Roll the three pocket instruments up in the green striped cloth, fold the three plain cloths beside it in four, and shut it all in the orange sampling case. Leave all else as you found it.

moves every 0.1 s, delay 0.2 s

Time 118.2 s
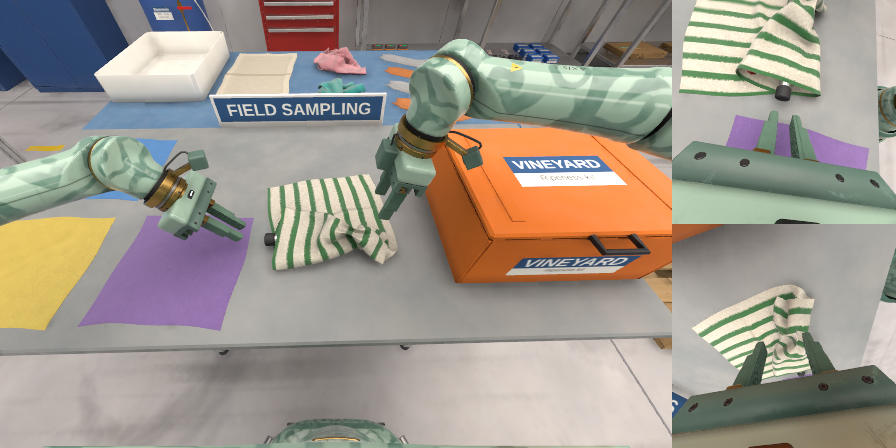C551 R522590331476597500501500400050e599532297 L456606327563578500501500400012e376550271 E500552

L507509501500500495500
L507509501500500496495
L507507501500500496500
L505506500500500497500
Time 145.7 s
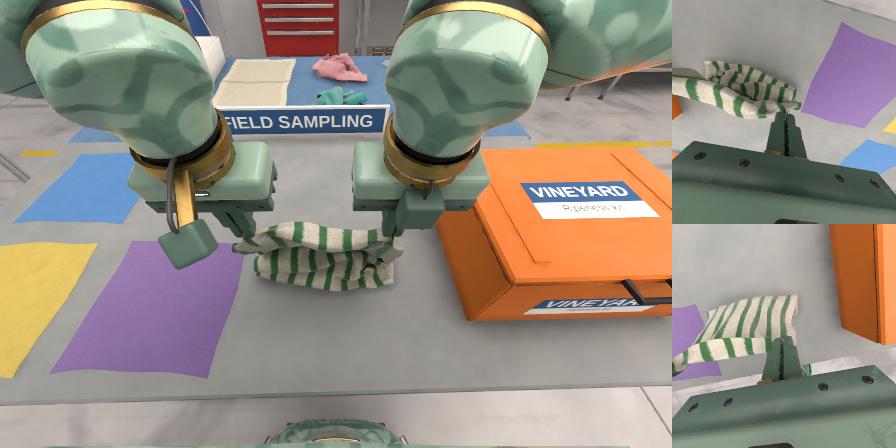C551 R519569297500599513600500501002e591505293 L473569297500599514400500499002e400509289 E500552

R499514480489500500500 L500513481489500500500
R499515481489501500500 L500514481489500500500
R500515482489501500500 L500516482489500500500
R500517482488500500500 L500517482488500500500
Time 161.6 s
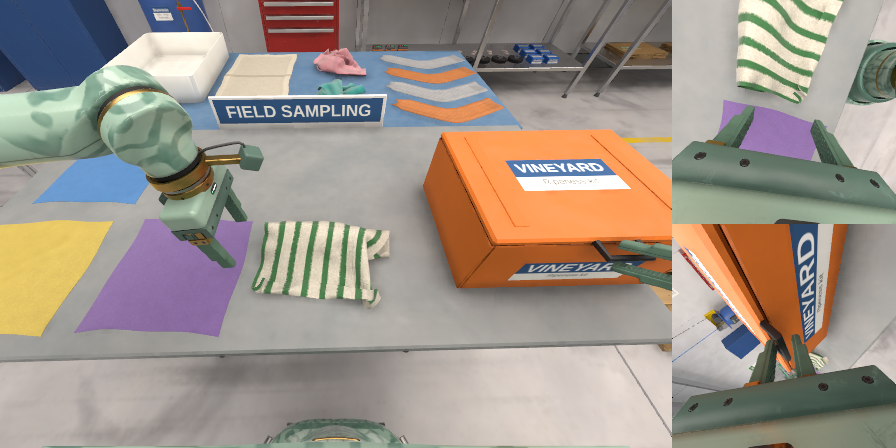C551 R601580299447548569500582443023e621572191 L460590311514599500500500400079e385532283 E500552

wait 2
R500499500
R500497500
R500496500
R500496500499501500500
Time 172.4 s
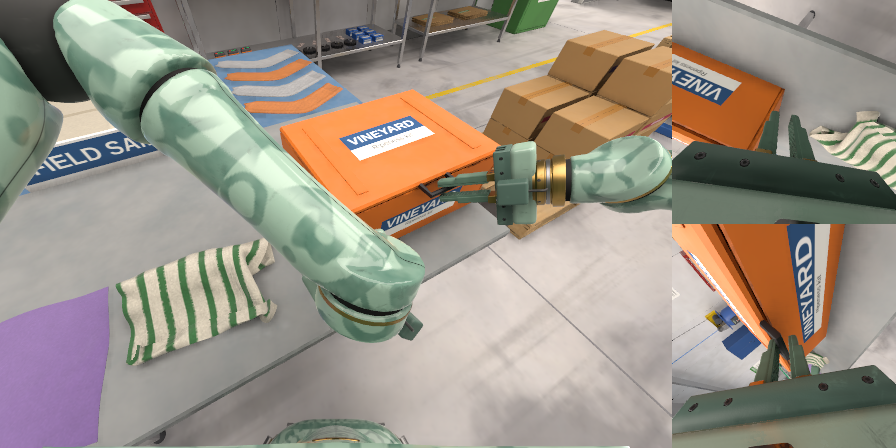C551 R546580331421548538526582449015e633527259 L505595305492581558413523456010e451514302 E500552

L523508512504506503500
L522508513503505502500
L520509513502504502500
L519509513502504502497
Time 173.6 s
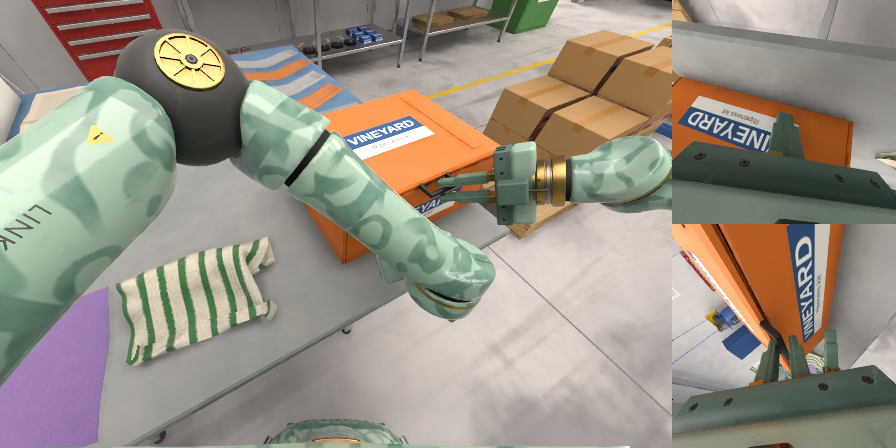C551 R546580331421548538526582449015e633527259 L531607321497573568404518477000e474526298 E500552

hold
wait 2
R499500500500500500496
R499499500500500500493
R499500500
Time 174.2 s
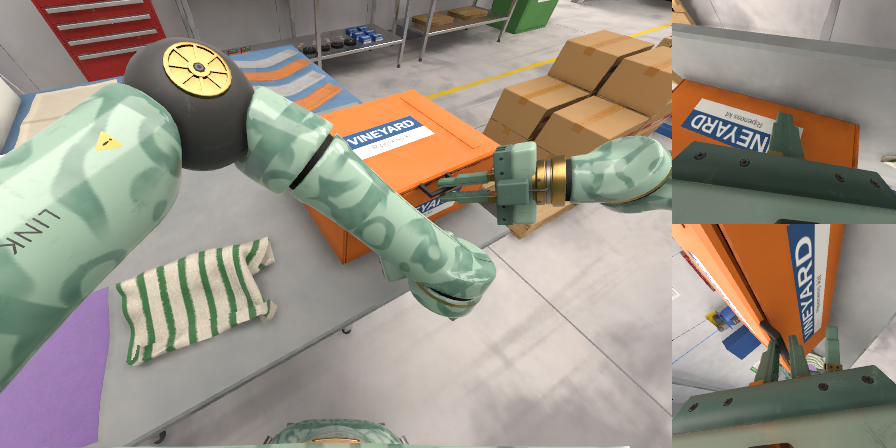C551 R546580331421548538526582449011e633527259 L532607321497573568404518477000e474526298 E500552

R498501500500500500495e500504500
R498501500500500500495e500507500
R498501501499500501495
hold
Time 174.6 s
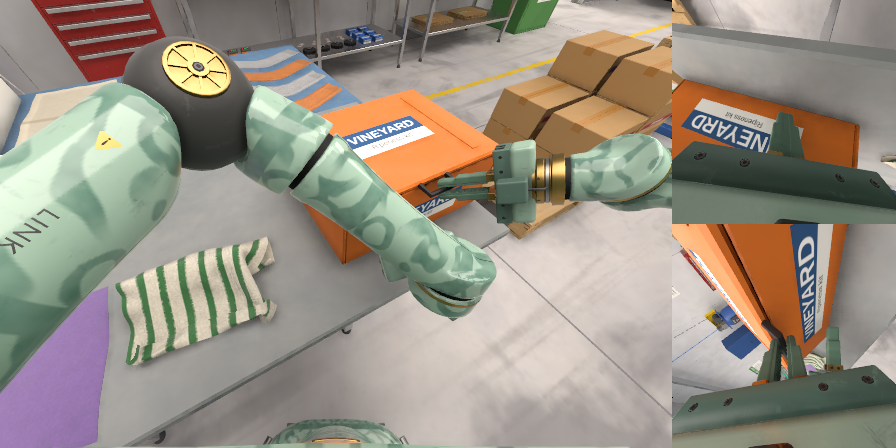C551 R545580331421549538527582450010e633528259 L531607321497573568404518477000e474526298 E500552

R498501501499501501500
L500500501
hold
hold
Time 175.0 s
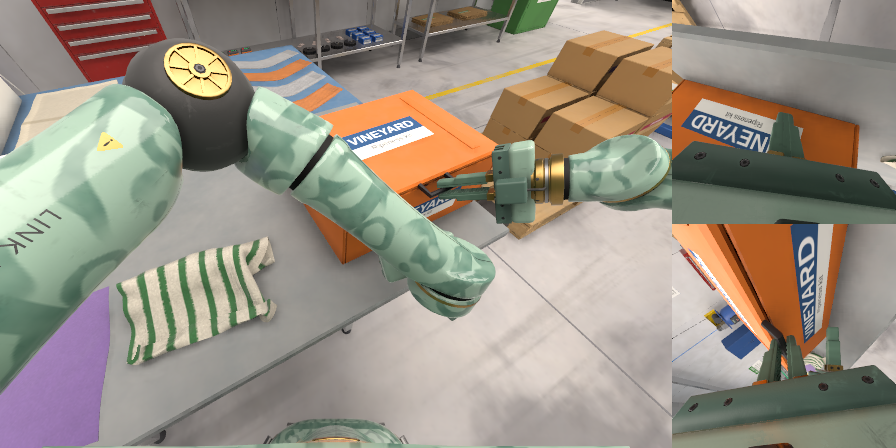C551 R545580331421549538526582449010e633529259 L532607322497573568404518477000e474526298 E500552

L499500502
L498500504
L497501506
L497501506
L497501506
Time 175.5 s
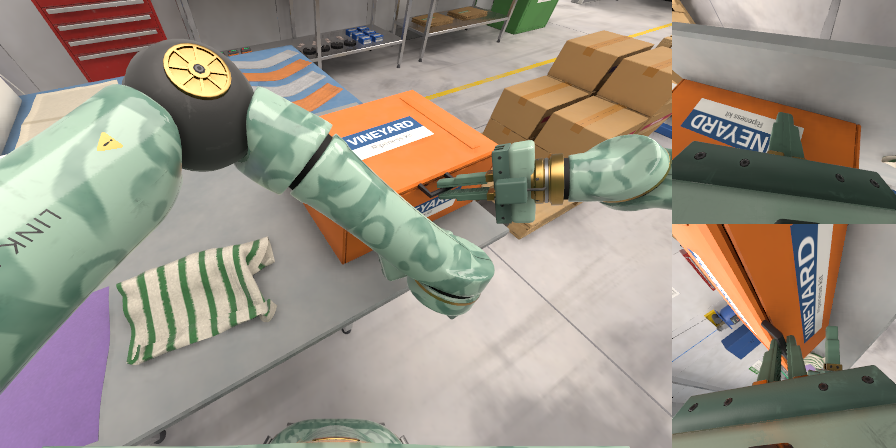C551 R545580331421549538526582449010e633529259 L531607323497573568404518477000e474526299 E500552

L497500505
hold
hold
hold
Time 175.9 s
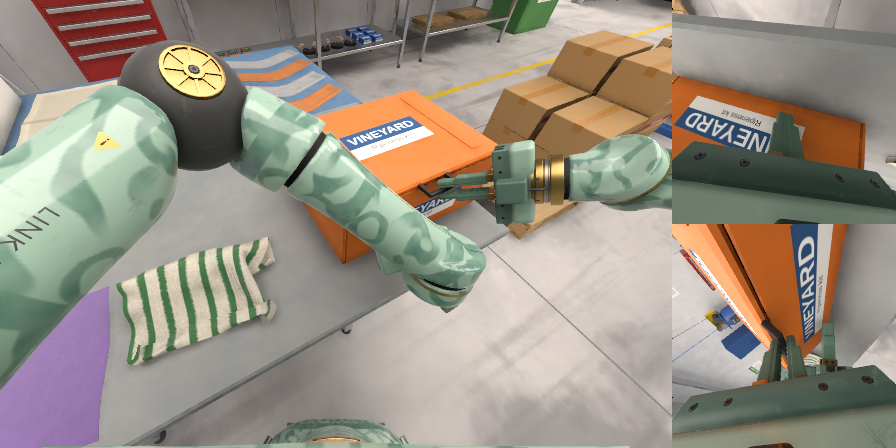C551 R545580331421549538526582449010e633529259 L530608325497573568404518477000e472527299 E500552

L499501501
L498501503
L497501505
L497501504
L498501504
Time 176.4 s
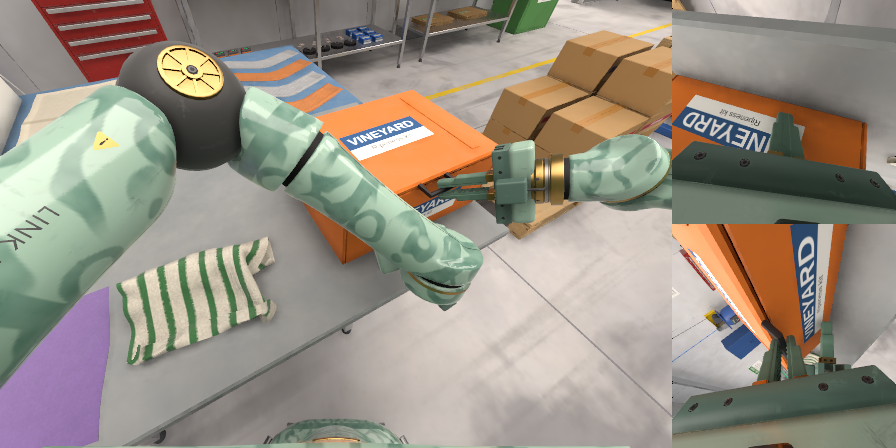C551 R545580331421549538526582449010e633529259 L530608326497573568404518477000e472527300 E500552

L497501504
L497501505
L497501506
L496502506
hold
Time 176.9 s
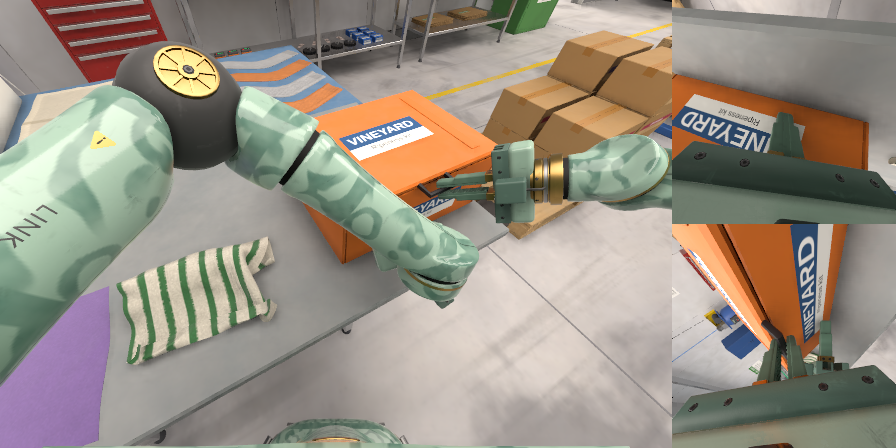C551 R545580332421549538526582449010e633529260 L529608326498574568404518477000e471527300 E500552

hold
L496502507
hold
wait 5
R498500500
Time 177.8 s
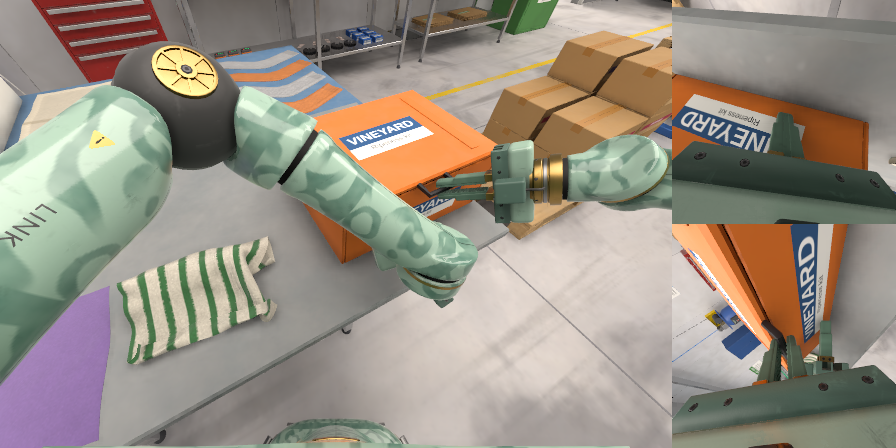C551 R545580332421548538526582449010e633529260 L529608326498574568404518478000e471527300 E500552

R498499500
R498498500
R498497500e500505499
R498496500
R499495500
hold
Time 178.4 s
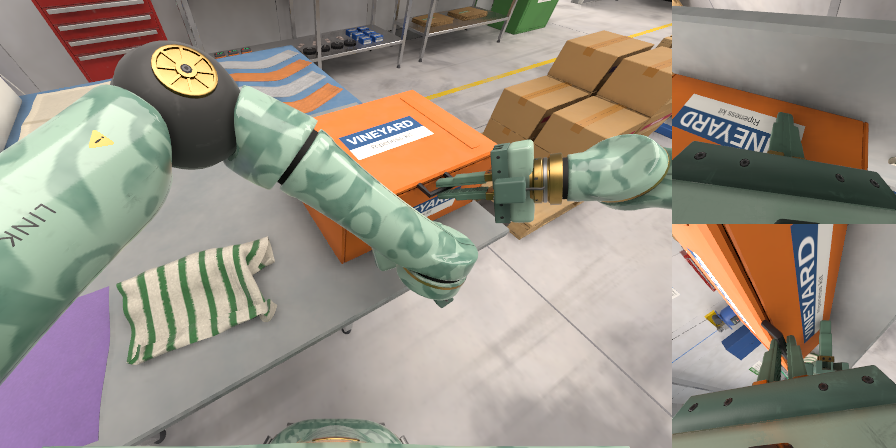C551 R545580332422549538526582449010e633530259 L529608326498574568404518477000e471527300 E500552

R499494500
R500493499
R500493499
R500494499 L498502506
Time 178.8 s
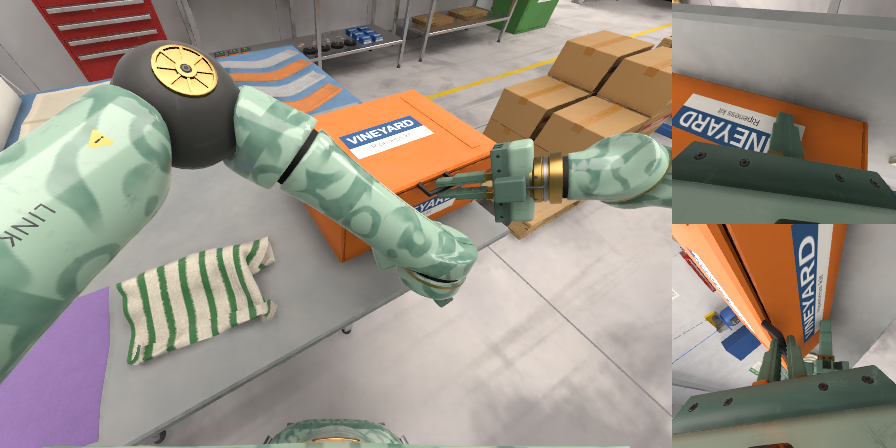C551 R545579332422549538527582449010e633529259 L529608326498574568404518477000e471527300 E500552

R500494499
R500495499
R500497499
hold
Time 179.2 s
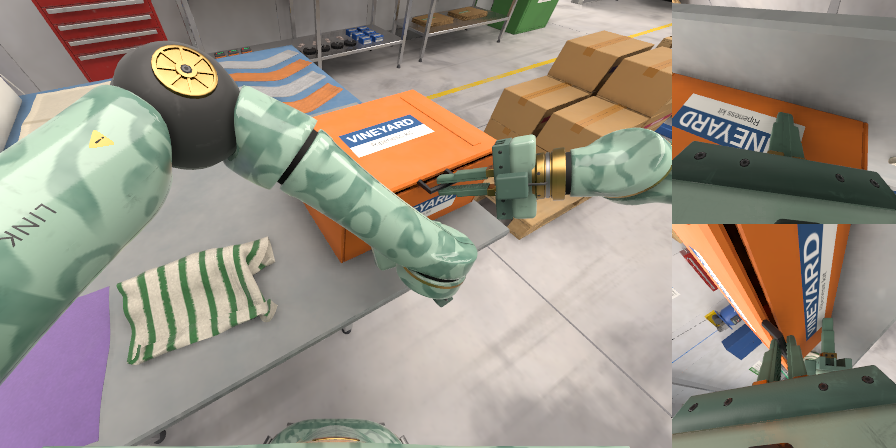C551 R545577332421549538526582449010e634529259 L529608327498574568404518477000e471527300 E500552

R500498499
R500498499 L498502506
hold
hold
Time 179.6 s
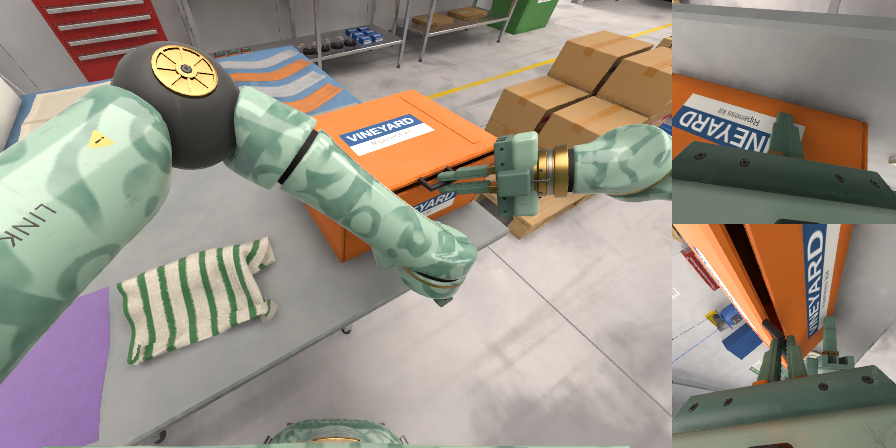C551 R545577332421549538526582449010e634529259 L529608327497574568404518477000e471527300 E500552

R500500500500500500500
hold
hold
hold
R500500501
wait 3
R500499500 L499502504
R500498499499501501507 L499502501
L501501498
R499498500500501500510 L502501495
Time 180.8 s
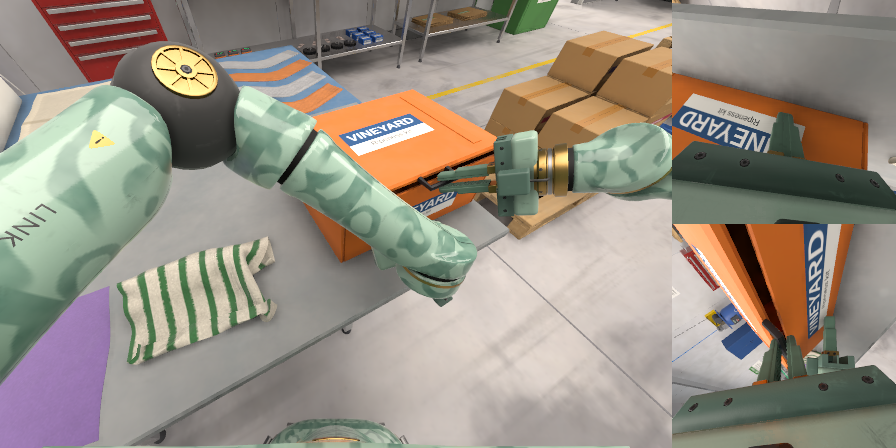C551 R545577332421549538527582449010e634528259 L529608327497573568404518477000e471527300 E500552

L503500492
L502499491
R500500500 L502499492
L502499494
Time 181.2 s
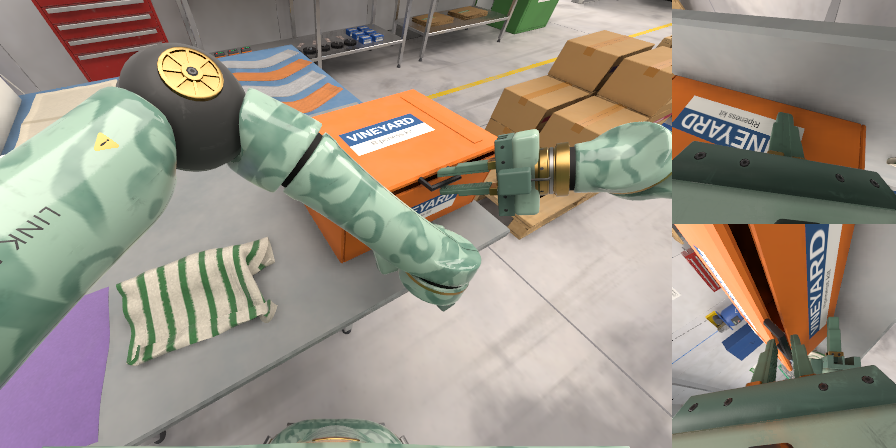C551 R545576332422549538526582449020e634528258 L530608324497573568404518477000e473527299 E500552

R499499500 L501499496
hold
R500499500501500500494 L500500499
R500500500
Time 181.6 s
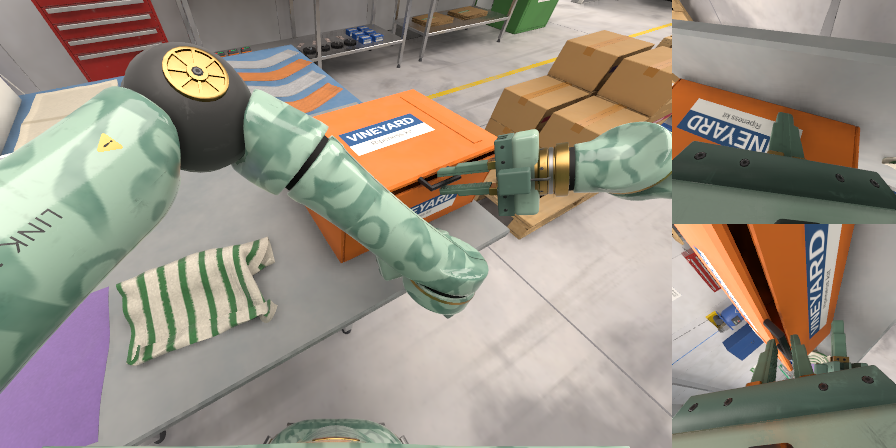C551 R545576332422549538526582449020e633528259 L531608322497573568404518477000e473527299 E500552

R500500500500500500500
hold
hold
R500498500 L497497494
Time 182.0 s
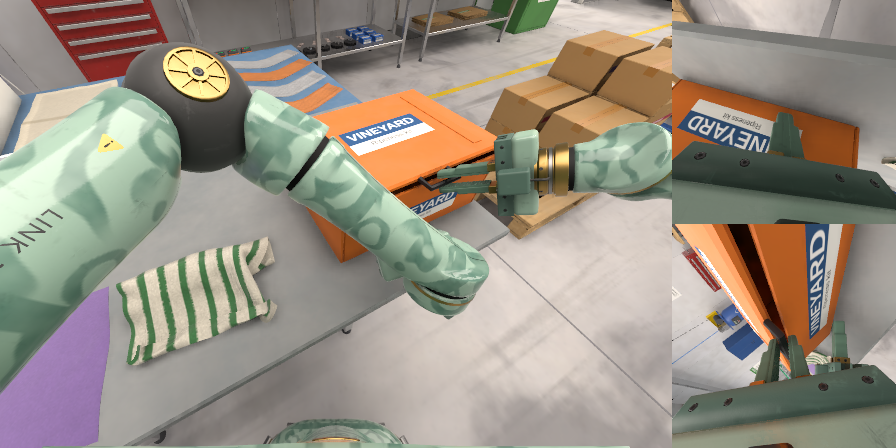C551 R545576332422549538526582449014e633528259 L531608322497573568404518477000e474527299 E500552

R500497500 L493495489500499500500
R499495500 L490493485
R499495500 L489492483499498499500
R499494500 L487491484498498499500
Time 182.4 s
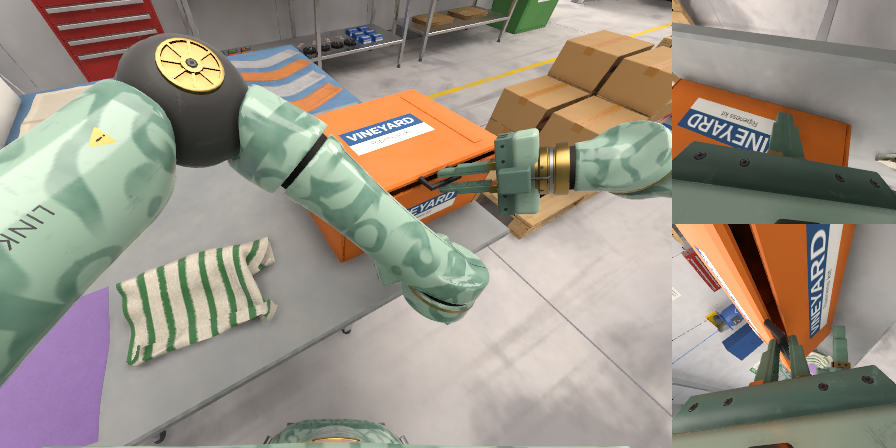C551 R545575332422549538526582449015e633528259 L528607318497573568404518476000e473524299 E500552

R499493500501501500500e501501497 L485491486498498499510
R499491500e502501498 L483491488498497499507
R499488501e502499498 L481490489498496498500
R499484502501501500500e500496498 L479488490497495498504
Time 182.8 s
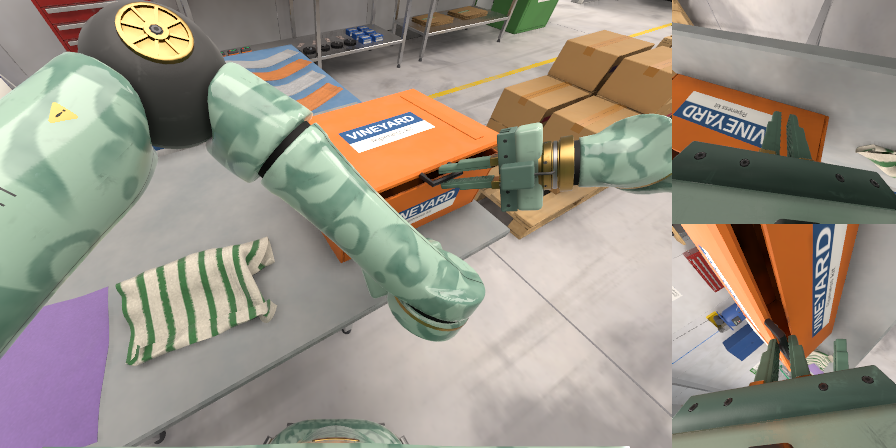C551 R545573332422549539526582449015e634527258 L522603312496575566406519473004e469520299 E500552

R498482502e499495499 L478489490496494497506
R498481503501502500500e499493499 L478489490496493497500
R498480504e498494501 L478490491496492496507
R498480504501502499500e498493501 L478490490495491496500
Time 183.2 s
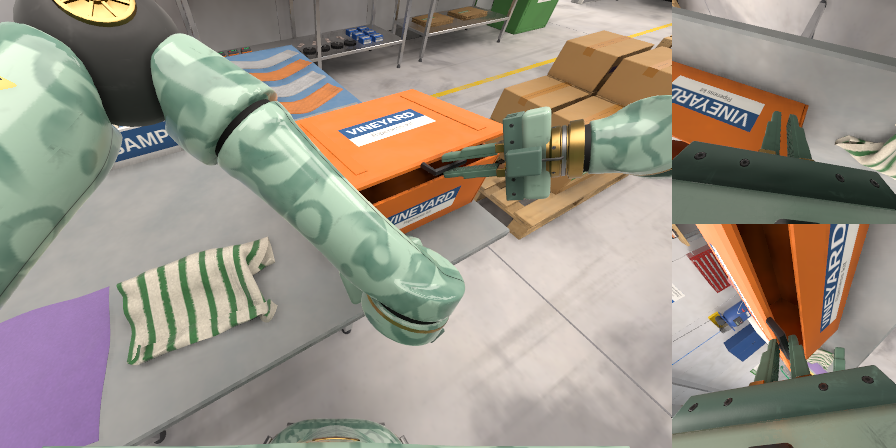C551 R544567333423549540526582450015e634526257 L514599309495578562409521466010e463517301 E500552

R497481505 L476492491494491496507
R497480505501502500500 L476492492494490495500
R496479506 L475493493493489494507
R496479507501502500500 L475493493493488494500
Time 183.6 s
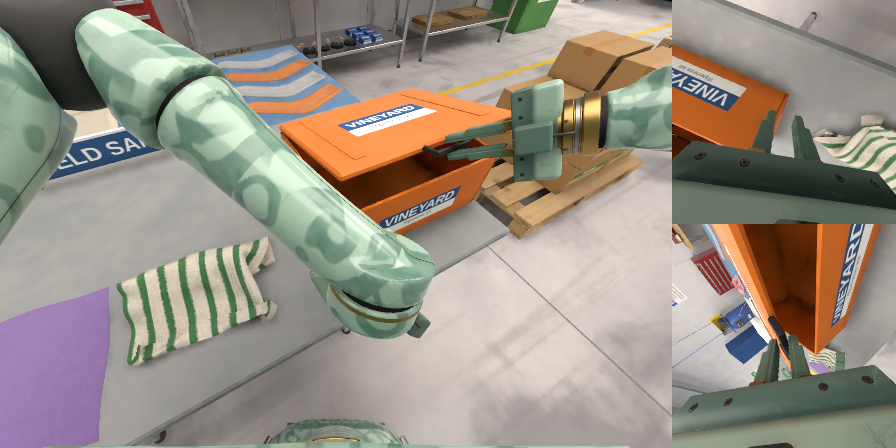C551 R543559335424550542526582450015e633522258 L503594304492584554416524451024e450515303 E500552

R496479508502502500500 L475494494492487494508
R495480508 L476495495492487494500
R495479509501501499500 L476495497492487493506
R495480509501502499500 L477496498493488493500
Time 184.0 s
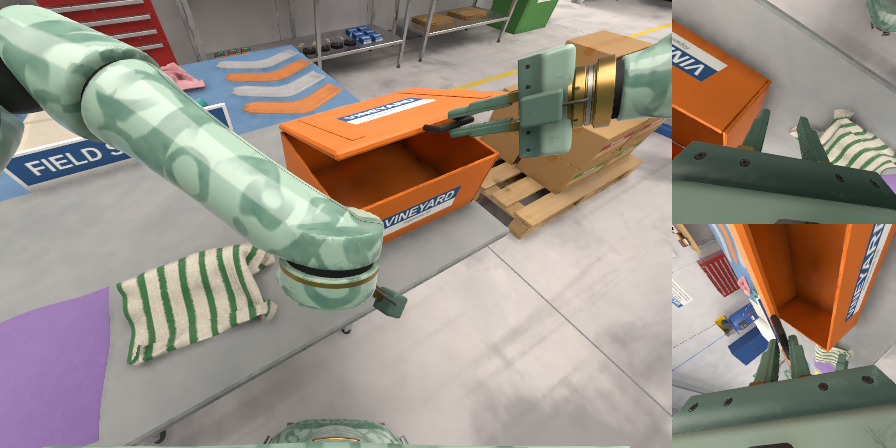C551 R542550338426550545526583450015e631518259 L493592302491590543430525434039e435517304 E500552

R495480509 L478497499493488494507
R495481510501502500500 L478497500492487494500
R495480511501502500500 L478497501491486493507
R494480511502502500500 L477497503492486493500
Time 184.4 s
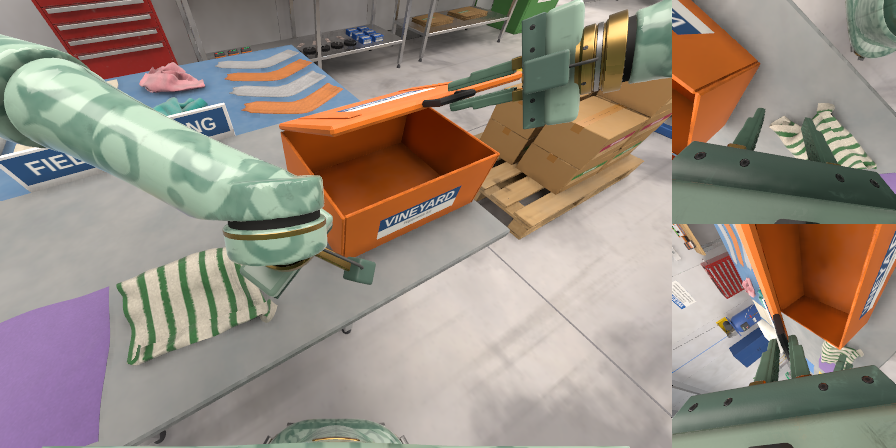C551 R540543341427550546526583450015e629514261 L484590301494595531446523419052e419521302 E500552

R494481511 L478498505492487493507
R494481512501502499500 L480497505492488493500
R493481513501502499500 L481498505493488494506
R493482512501502500500 L483499506494489495500e475504486
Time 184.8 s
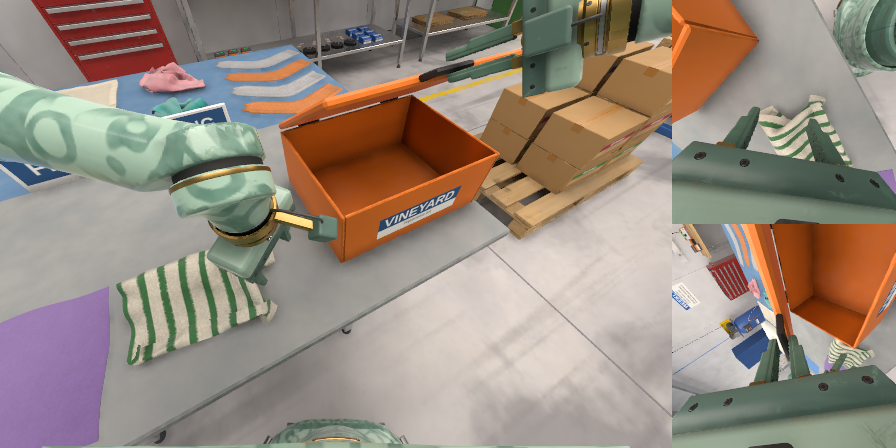C551 R538535346429550549525583451014e625509264 L475589303499598518465517408066e403526296 E500552

R493483513501502500500 L485500507494490495504
R493482514 L486499507494490495500
R492482515501502499500 L487500507495491495505
R492483516502502499500e485486509 L488500507495492496500
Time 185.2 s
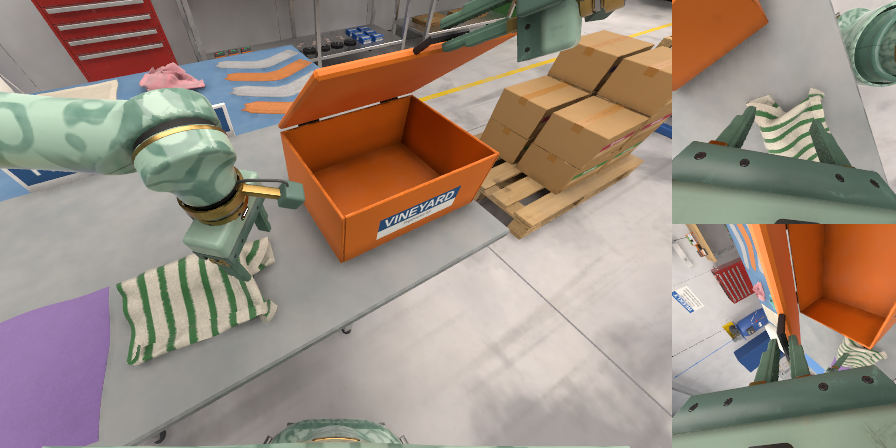C551 R536529351430551551525584451014e622505267 L469589305504599511479511403076e396528292 E500552

R491483517502502500500 L488501507495492496505
R492484517501502500500 L489501507496493496500
R492486516501502500500 L490501507496493496504
R493487514 L491500506497494497500
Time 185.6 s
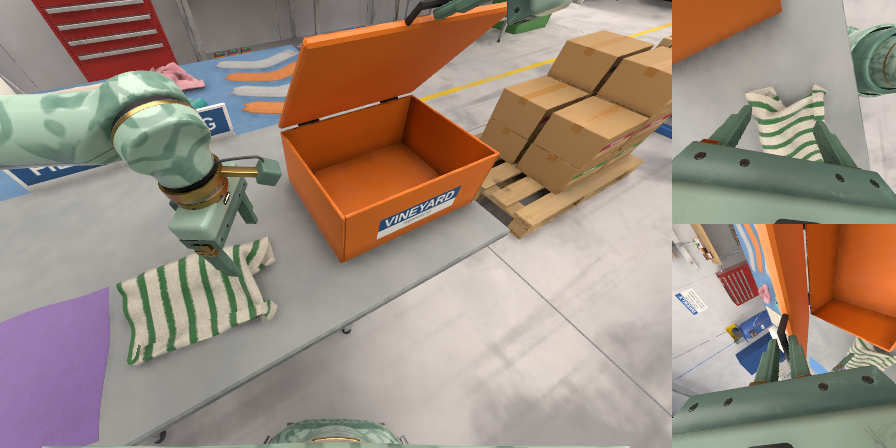C551 R532522357432550553525584452014e616500271 L464589309509599504492505400086e389531287 E500552

R494489511501501500500 L493500505497495498500
R497493507 L496500503
hold
hold
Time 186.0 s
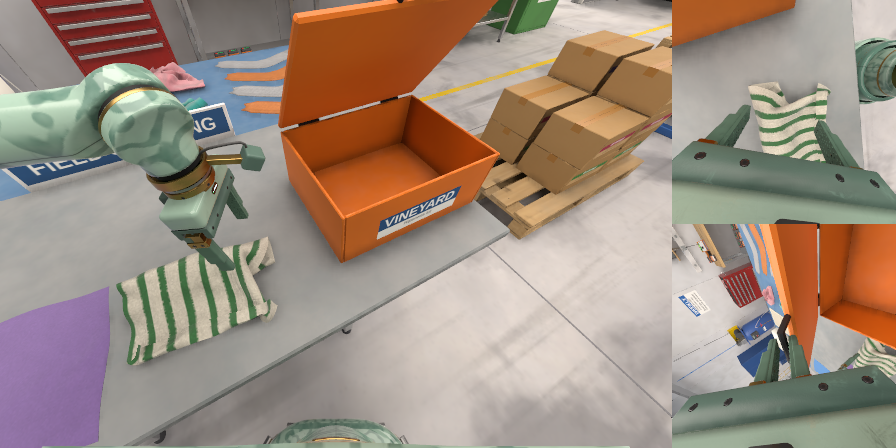C551 R529517363433550555525584452014e610498276 L460590311513599500500500400090e386533283 E500552

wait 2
R501499499
R502499499500501500500 B500500501
R504499498 B500500503
R506499497500501500500 B500500506
R508499497500502500500 B501500508
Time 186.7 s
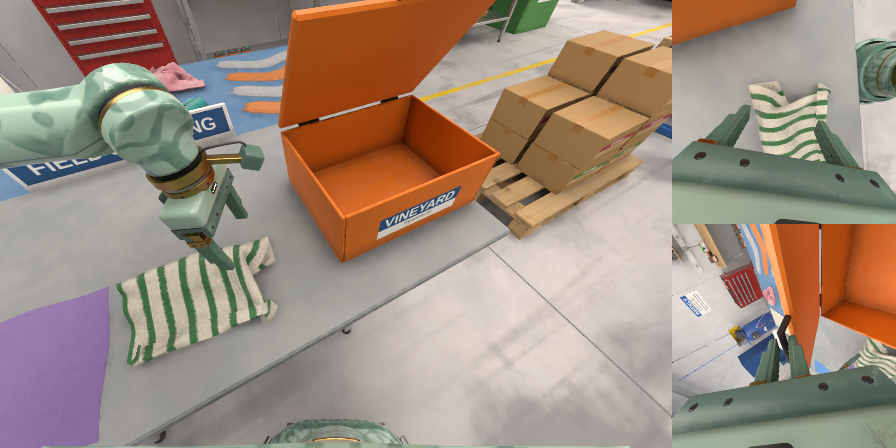C551 R530517363434550555524585452014e611497275 L460590311513599500500500400090e386533283 E500552

R510499496500502500500 B501500509
R512499496500502500500 B501501511
R514499496500502500500 B501501513
R515500495500503500500 B501500514
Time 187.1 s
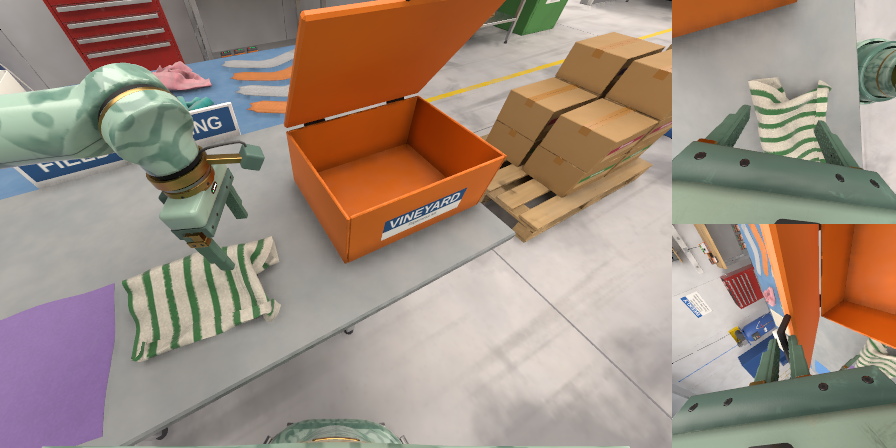C551 R534517362435550557523584452014e613498273 L460590311513599500500500400090e385533283 E500552

R516500494500503500500 B501500515
R518499493500504500500 B502501517
R519500492500504500500 B502501519
R520500492500504500500 B502500520
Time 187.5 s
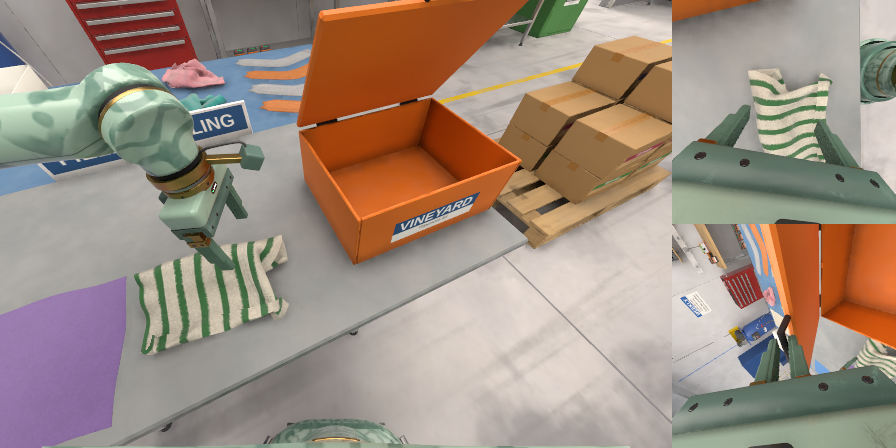C551 R541517360437550560521584451014e617498269 L460590311513599500500500400090e385533283 E500552

R522499491500504500500 B502500521
R523499490500504500500 B502501521
R523500490500504500500 B502501522
R523500489500505500500 B502501523
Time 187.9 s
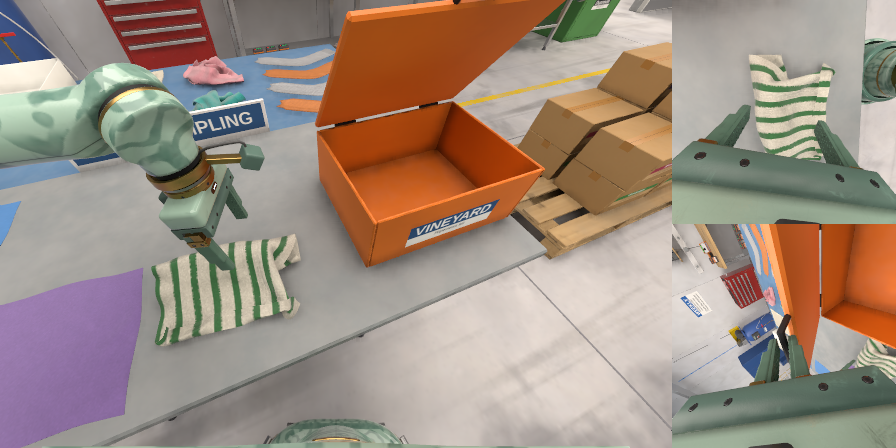C551 R550517356441550564518585450014e622500262 L460590311513599500500500400090e385533283 E500552

R525500488500505500500e511504480 B502501524
R525499487500505500500e511506480 B502501525
R524499487500505500500e511509482 B502500525
R524500487500505500500 B502500525
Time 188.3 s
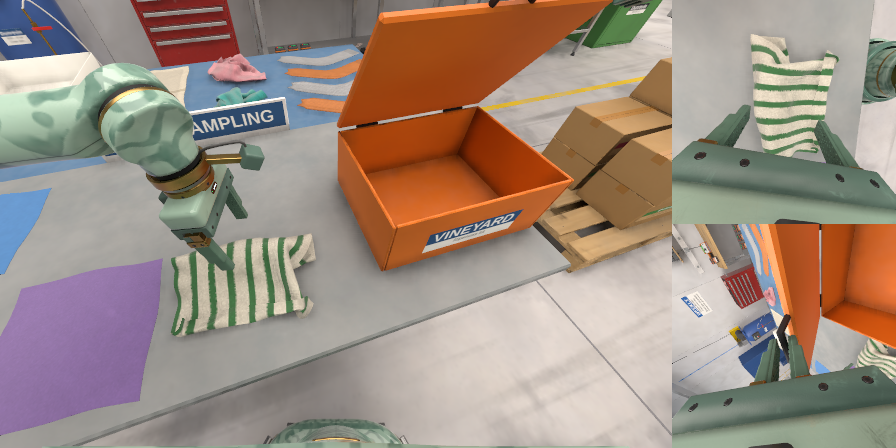C551 R559517352445550567515585449014e627502255 L460590311513599500500500400090e386533284 E500552

R525500486500504500500 B502501525
R524500486499505500500 B502501525
R522499485499505500500 B502501524
R522500485500505500500 B502501524
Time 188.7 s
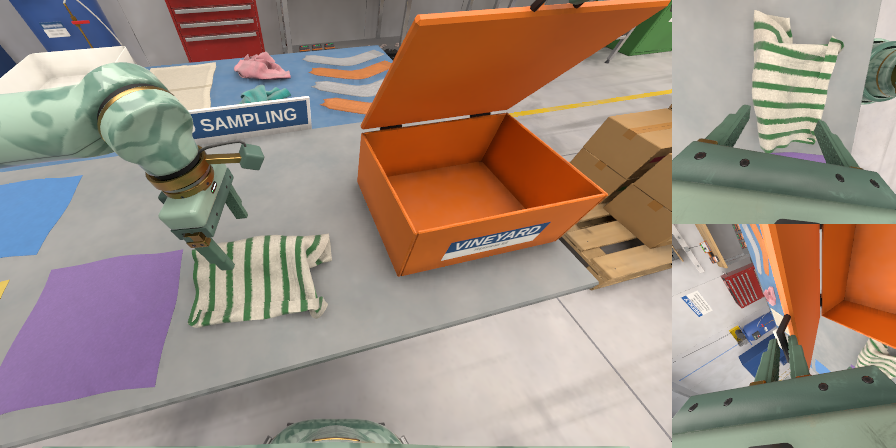C551 R571517346450550571511585448014e632509247 L460590311513599500500500400090e385533283 E500552

R522500485500504500500 B502501523
R521500486500504500500 B502500523
R521500486500504499500 B502500522
R519500486500504499500 B502500521
